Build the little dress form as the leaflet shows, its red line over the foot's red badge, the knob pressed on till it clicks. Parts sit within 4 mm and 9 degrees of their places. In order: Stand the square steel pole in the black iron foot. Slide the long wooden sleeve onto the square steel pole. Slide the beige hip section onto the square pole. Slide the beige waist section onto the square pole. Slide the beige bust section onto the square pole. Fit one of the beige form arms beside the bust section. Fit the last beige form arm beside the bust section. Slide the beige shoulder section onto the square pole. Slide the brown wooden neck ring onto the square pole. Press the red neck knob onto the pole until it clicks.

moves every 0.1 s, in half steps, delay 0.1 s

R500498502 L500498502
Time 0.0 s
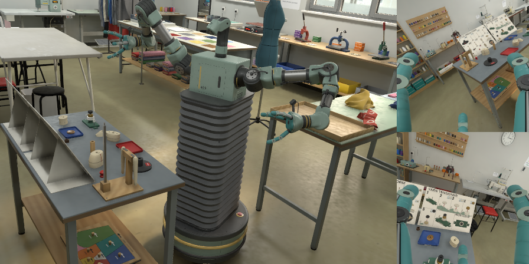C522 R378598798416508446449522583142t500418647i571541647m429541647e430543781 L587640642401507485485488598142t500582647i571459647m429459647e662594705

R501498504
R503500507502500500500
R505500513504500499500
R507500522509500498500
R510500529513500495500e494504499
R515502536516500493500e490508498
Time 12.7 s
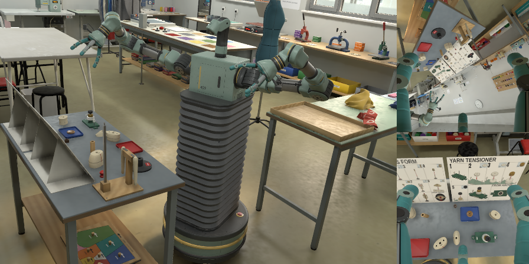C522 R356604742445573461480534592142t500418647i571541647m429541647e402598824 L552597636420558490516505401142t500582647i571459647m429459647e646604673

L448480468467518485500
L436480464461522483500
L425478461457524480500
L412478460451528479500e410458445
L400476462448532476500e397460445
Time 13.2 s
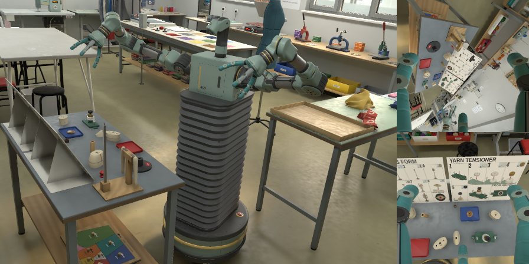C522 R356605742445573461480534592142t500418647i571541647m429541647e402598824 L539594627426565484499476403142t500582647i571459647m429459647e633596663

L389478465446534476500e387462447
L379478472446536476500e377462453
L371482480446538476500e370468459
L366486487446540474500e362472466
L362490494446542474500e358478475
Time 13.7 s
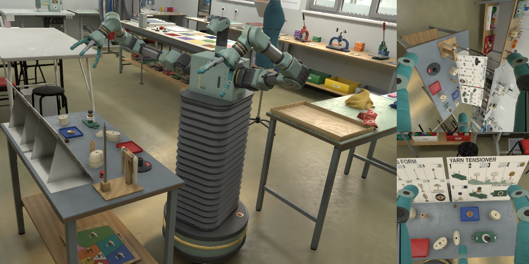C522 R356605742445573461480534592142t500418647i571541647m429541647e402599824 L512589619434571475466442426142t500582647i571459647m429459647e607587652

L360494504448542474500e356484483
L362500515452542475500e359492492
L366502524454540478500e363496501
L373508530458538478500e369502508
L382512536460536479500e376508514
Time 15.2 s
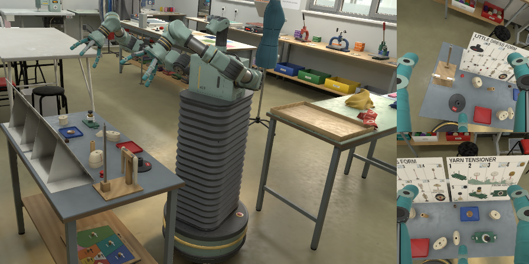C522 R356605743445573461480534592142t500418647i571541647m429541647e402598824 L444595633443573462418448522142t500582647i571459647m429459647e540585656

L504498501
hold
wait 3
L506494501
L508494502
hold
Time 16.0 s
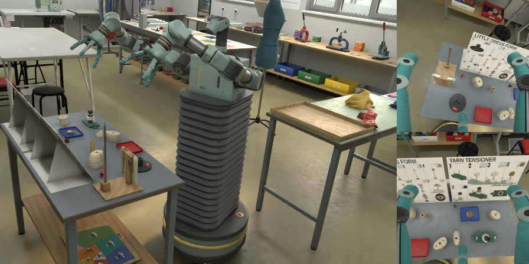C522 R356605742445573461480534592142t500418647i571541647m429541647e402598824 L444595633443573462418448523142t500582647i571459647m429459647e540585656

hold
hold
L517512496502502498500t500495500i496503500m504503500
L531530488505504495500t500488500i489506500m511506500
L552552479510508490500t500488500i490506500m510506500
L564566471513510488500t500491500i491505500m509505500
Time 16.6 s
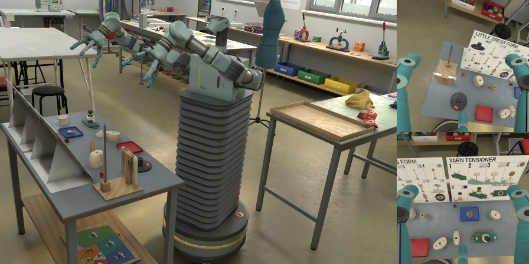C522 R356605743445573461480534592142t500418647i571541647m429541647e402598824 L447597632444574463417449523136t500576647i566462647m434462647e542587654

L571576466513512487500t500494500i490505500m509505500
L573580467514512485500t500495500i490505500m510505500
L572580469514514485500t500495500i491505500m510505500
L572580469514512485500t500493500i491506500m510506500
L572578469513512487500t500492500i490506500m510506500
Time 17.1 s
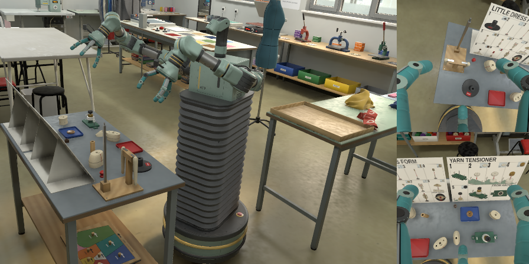C522 R356605742445573461480534592142t500418647i571541647m429541647e402598824 L462615625450583476414456526105t500564647i551470647m449470647e555596647

L570574470513512487500t500492500i490506500m510506500
L561564474511510488500t500492500i490506500m510506500
L547548480508508490500t500492500i490506500m510506500
L532532486506504493500t500492500i489506500m511506500
L520518492t500490500i489506500m511506500
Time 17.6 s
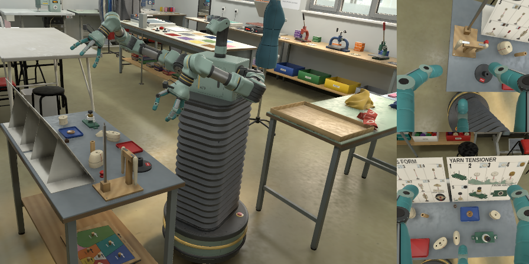C522 R356605742445573461480534592142t500418647i571541647m429541647e402599824 L477632619457590489412462529074t500552647i537479647m464479647e565604643

L511508498500502498500t500488500i489506500m511507500
Lt500488500i495503500m505503500
L504498501t500487500i495503500m505503500
Lt500487500i496502500
Lt500497499i494504498m506504498
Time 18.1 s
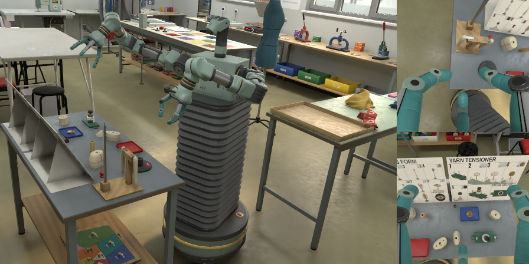C522 R356605743445573461480534592142t500418647i571541647m429541647e402599824 L479634618459591490412463530044t500534647i524486647m476486647e567605643

Lt500490496i484509493m516509493
Lt500496499i496503499m504502499 B501501499
Lt500489497i491505496m509505496 B506505492
Lt500501502i508495503m492495503 B515514478
B526524462
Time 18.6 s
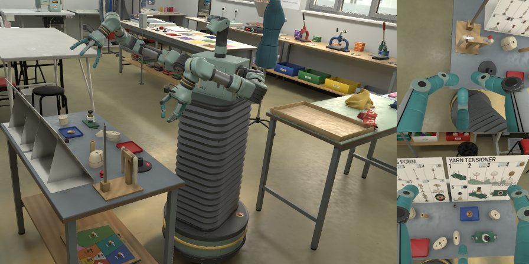C522 R356605743444573461480534592142t500418647i571541647m429541647e403598824 L478634618459591490412463531020t500522645i514492644m486492644e566605642

B535532449
B542537440
B546540435
B546539435
L500494508500500500500 B542536439
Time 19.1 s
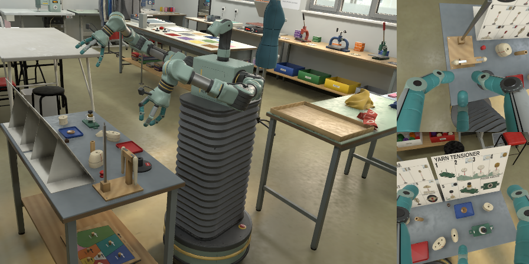C522 R358604751438573472498533594142t500418647i571541647m429541647e418598823 L454635605458591499420463547032t500524647i521488646m479488646e545605614

B536532448
B528525460
B517515475
L505494505
hold
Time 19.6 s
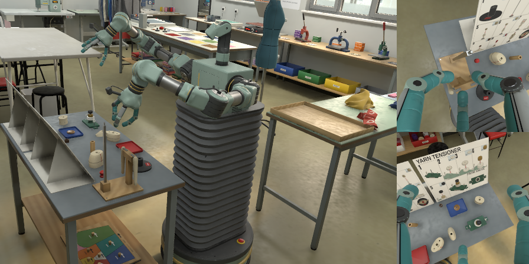C522 R360605759434573483514534593142t500418647i571541647m429541647e433599821 L430635599458591506429463559032t500524647i521488646m479488646e522605592

hold
hold
hold
hold
hold
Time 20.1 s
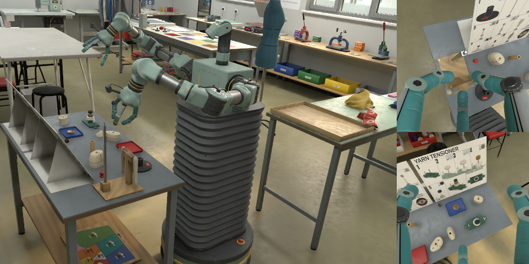C522 R360605762434573483514534593142t500418647i571541647m429541647e433599820 L430634601458591506429463560032t500524647i521488646m479488646e521605593

hold
hold
L493512503
L480532500
L466552497
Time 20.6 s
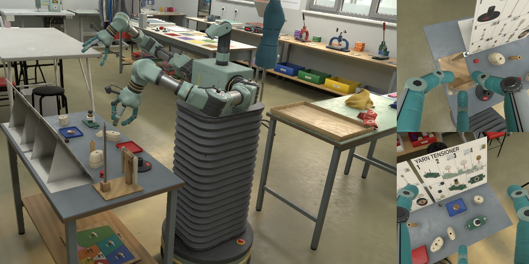C522 R360605761434573483514534593142t500418647i571541647m429541647e433599820 L430635601458591506429463560032t500524647i521488646m479488646e521605593

L460556495
L460558493498500500500
R504496499 L467552491
L477544491
L487536493500500502500
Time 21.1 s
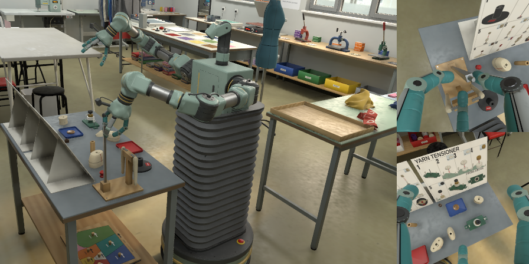C522 R360605761434573483514534593142t500418647i571541647m429541647e433599820 L421648599459591506429464560032t500524647i521488646m479488646e514612596

L493530494
L497524495
L498512498
L502504500
hold
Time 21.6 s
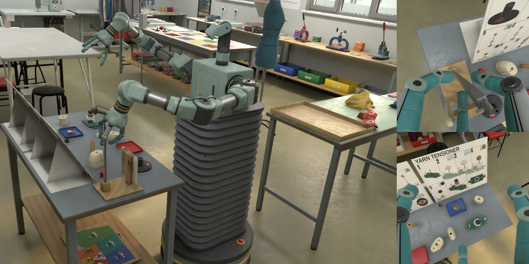C522 R360605761434573483514534593142t500418647i571541647m429541647e432598820 L418655598458591506429463560032t500524647i521488646m479488646e512616597

hold
L504498499
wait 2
Lt500495500i497502500m503502500
hold
Lt500495500i497502500m503502500
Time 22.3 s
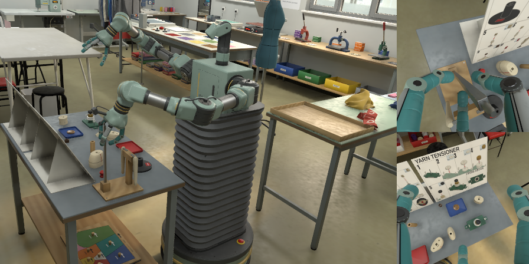C522 R360605761434573483514534593142t500418647i571541647m429541647e432598820 L418655598458591505429464560031t500523647i520488646m480488646e512616597

Lt500495500i497502500m503502500
Lt500495500i497502500m503502500
Lt500495500i497502500m503502500
Lt500495500i496502500m504502500
Lt500495500i496502500m504502500
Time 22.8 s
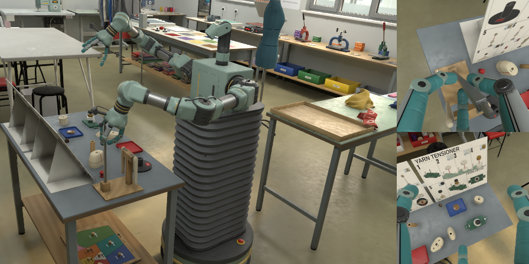C522 R360605761434573483514534593142t500418647i571541647m429541647e432598820 L418655598458591505429464560018t500515647i516491646m484491646e512616597

Lt500495500i496502500m504502500
Lt500495500i496502500m504502500
Lt500500499i496502500m502501500
Lt500496498i497502498m503502498
Lt500492496i492505495m508505495
Lt500487494i488507492m513508492
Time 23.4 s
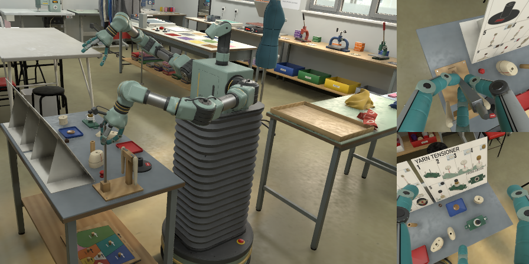C522 R360605761434573483514534593142t500418647i571541647m429541647e432598820 L418655598458591505429464560009t500511647i512493647m488493647e512616597

Lt500490495i489506494m511506494
R504496501
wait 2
L504482499
L504466499
L504450499
L504440499t500490495i487506492m512506493
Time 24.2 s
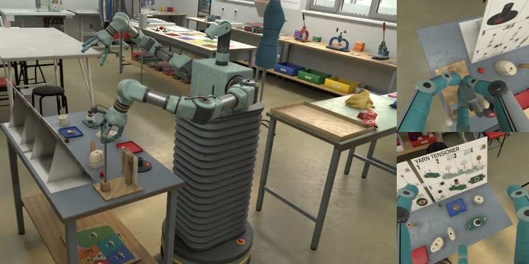C522 R360605761434573483514534593142t500418647i571541647m429541647e433598820 L418653598459591506429464560006t500508646i511495646m489494646e512615598

L507436497i487503493m513506493
L506440501t500492496
L502448517500502500500t500493496i486502493m514506492
L497458540498504500500
L492472574498508500500t500496497i486501492
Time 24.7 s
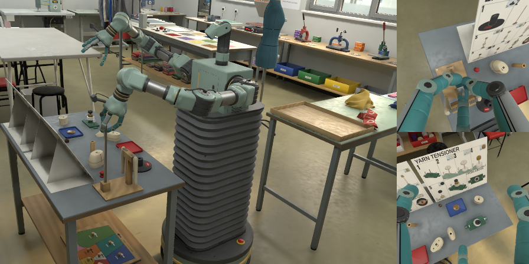C522 R360605761434573483514534593142t500418647i571541647m429541647e433598820 L417642600459591506429464560003t500504645i511496646m489495646e511608599

L492490603498510498500i485501492
L499496625501514496500t500496497i486506492m510506494e466506525
L512500632501514494500t500495498
L526500622499512496500i490505495
L522498576t500505503i503497503m496498503
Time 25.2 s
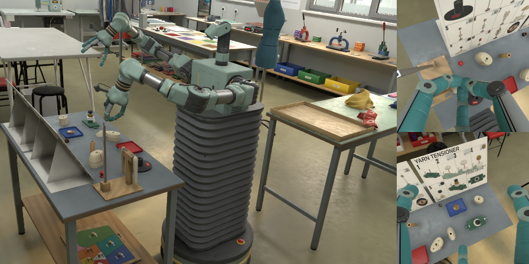C522 R360605761434573483514534593142t500418647i571541647m429541647e433599820 L416640621461592508433466566000t500504644i509496644m493495644e506606603

L513500534t500500503i499499503m500500503
L503500503502502500500i498500502m501501502
Li496502500m504502500
Li494503499m506503499
Lt500497498i496503498m504503498
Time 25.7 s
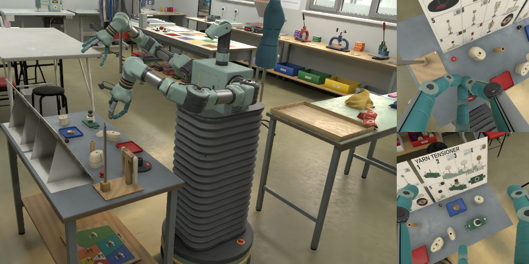C522 R360605760434573483514534593142t500418647i571541647m429541647e432598820 L418641631463592510436467569001t500505648i509495648m491495648e505607604

Lt500495497i494504496m506504496
Li494504496
L504496493500498500500t500496498i495503497m505503497
L504488472499490496500t500503499i500500498m499500498
L507474450498482489500t500513500i509495500m491496500
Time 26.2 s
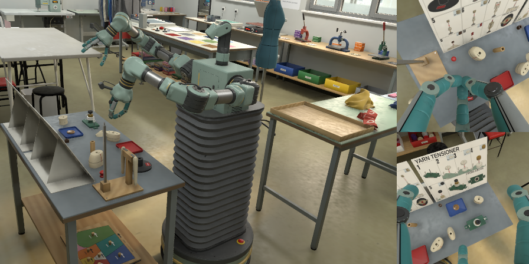C522 R360605761434573483514534593142t500418647i571541647m429541647e432598820 L418640631463592509435467568000t500505647i508495647m493495647e505607604

L508456428495474485500t500514500i513493500m487493500
L509448414494468480500t500515500
L509450402494464480500
L509464402494464480500
L509488414495468485500
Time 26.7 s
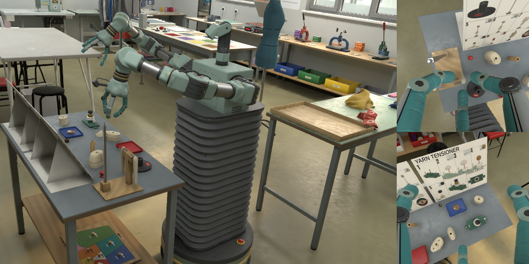C522 R360605761434573483514534593142t500418647i571541647m429541647e432598820 L420631612475597499417479552030t500523647i520489647m480489647e503595608

L508506436495476487500
L507514459496484491500
L507510477497492495500
hold
hold
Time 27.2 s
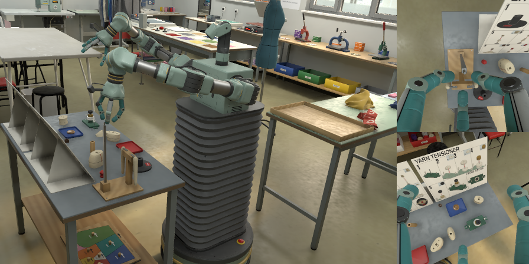C522 R360605761434573483514534593142t500418647i571541647m429541647e432598820 L421633600484598494409487539031t500524646i521488647m479488647e499592613

R504496499
hold
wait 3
L504500501
hold
hold
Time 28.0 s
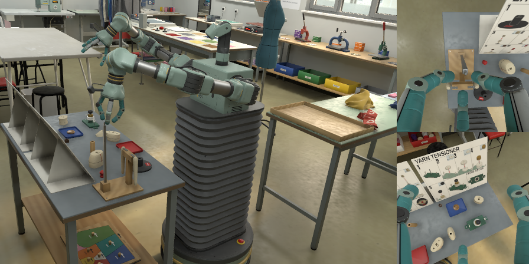C522 R360605761434573483514534593142t500418647i571541647m429541647e432598820 L421633600484598493409488539031t500524646i521488647m479488647e499592613

hold
L502516500
L498534500500498500500
L497554497
L495562497
L495564497
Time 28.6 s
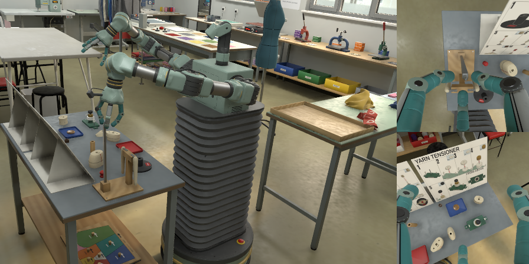C522 R360605761434573483514534593142t500418647i571541647m429541647e432598820 L420639599484598493408488538031t500524646i521488647m479488647e498595612

L495556497
L497544497
L498534500
L500526500
L500522500
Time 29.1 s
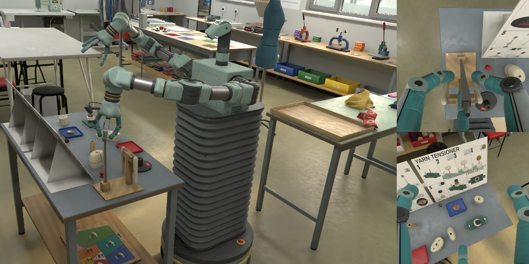C522 R360605761434573483514534593142t500418647i571541647m429541647e432598820 L418651599484598493408488538031t500524646i521488647m479488647e497603611

L502514498
hold
hold
hold
hold
hold
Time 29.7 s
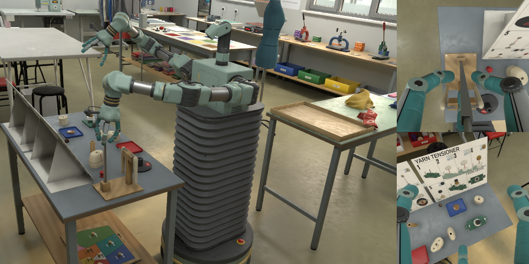C522 R360605761434573483514534593142t500418647i571541647m429541647e432598820 L417655598484598493408488538031t500524646i521488647m479488647e497605611

Lt500495500i495503500m505503500
hold
Lt500495500i495503500
Lt500495500i495503500m505503500
Lt500495500i495503500m505503500
Lt500495500i495503500m505503500
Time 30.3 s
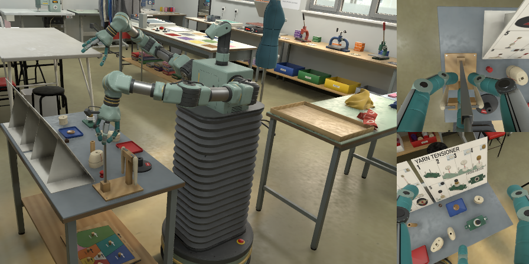C522 R360605761434573483514534593142t500418647i571541647m429541647e432598820 L417655598484598493408488538017t500517647i515492647m485492647e497605611

Lt500495500i494503499m505503499
Lt500495500i494503499m505503499
Lt500498499i497502498m503502498
Lt500495497i492505495m508504496
Lt500491494i487508491m513507492
Lt500489494i486508491m514508491
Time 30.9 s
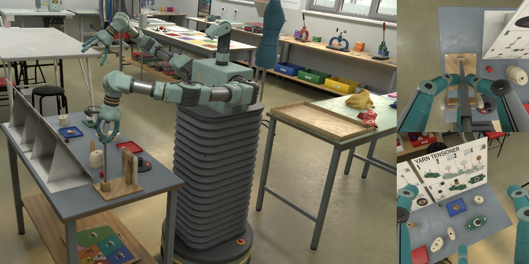C522 R360605761434573483514534593142t500418647i571541647m429541647e432598820 L417655598484598493408488538009t500513647i511494647m489494647e497605611

hold
Lt500490495m513507493
Lt500492496i489507493m510506494
Lt500493497i491506495m508505496
hold
hold
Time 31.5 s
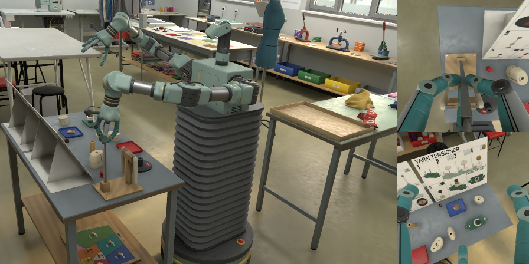C522 R360605761434573483514534593142t500418647i571541647m429541647e432598820 L417655598484598493408488538008t500513646i510494646m490495646e497605611

L504482501
L504466501
L504454501
L506450501
L506450501t500492496i490507494m510505494
L504450501t500490495i488508493m512506493
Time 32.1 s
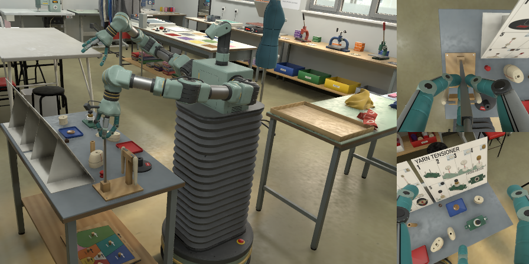C522 R360605761434573483514534593142t500418647i571541647m429541647e432598820 L417648599484598493408488538008t500513646i510494647m490495646e497601613

L504456501i487508492m513507492
L504464501
L506478501m512507493
hold
L506496499
